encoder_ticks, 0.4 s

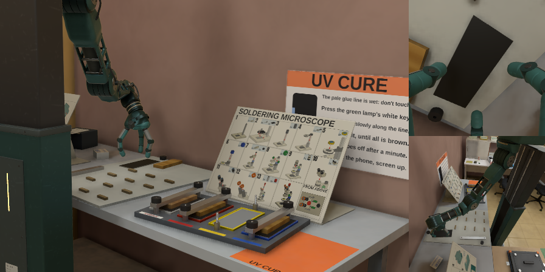R joints -22 34 53 -35 -106 -65, 513 113 53, 0 0 -100, 12 99 0, 91, tips 0 -54 153, 47 27 153, -47 27 152. Torso joints 762. Base. Camera -1015 -1041 467, 86 48 -18, 49 -87 2
1794,2435,2651,1646,841,1310,91,0,-54,153,47,27,153,-47,27,152,762,0,0,2048

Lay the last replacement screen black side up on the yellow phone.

1796,2460,2525,1658,926,1368,92,0,-53,153,47,27,153,-47,27,152,762,0,0,2048
